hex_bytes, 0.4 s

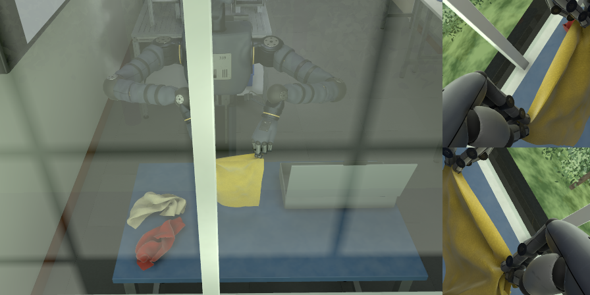R -66 976 1241, 0 100 0, 57 0 -82, 0, tips 15 41 124, 26 46 124, 6 49 125, -10 43 56, -22 42 51. L 117 975 1245, 0 100 0, 47 0 88, 0, tips 15 -37 125, 24 -47 125, 5 -45 124, -10 -43 56, -22 -42 51. Base. Camera 1272, -1 60 80, 100 2 0

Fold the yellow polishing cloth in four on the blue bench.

800800800800800800FE8800800800800800800800800800800800800800800800800800800800800800FFF800800800800800800800800800800800800800800800800800800
